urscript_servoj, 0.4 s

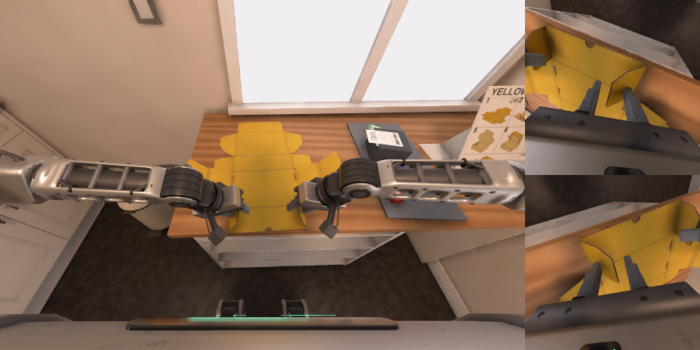R joints 69 52 -99 126 57 -55 80, 347 -101 859, 18 36 -91, -5 93 36, 39. L joints 70 45 -102 128 48 -58 98, 338 68 859, 22 -35 -91, -5 93 -37, 39. Torso joints 442. Base. Head 0 52. Camera 115 0 1308, 62 0 -79, 0 -100 0
servoj([1.1961, 0.9142, -1.7233, 2.2017, 0.9913, -0.9522, 1.3896]) # right
rq_move(164) # right
servoj([1.2167, 0.7920, -1.7795, 2.2307, 0.8407, -1.0095, 1.7021]) # left
rq_move(164) # left
set_torso([0.442])
set_base([0.000, 0.000, 0.0000])
set_head([-0.0008, 0.9068])

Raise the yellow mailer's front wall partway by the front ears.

servoj([1.1789, 0.8908, -1.7559, 2.3032, 0.7038, -1.1695, 1.5668]) # right
servoj([1.2311, 0.7275, -1.8456, 2.3117, 0.6342, -1.2713, 1.8566]) # left
set_torso([0.441])
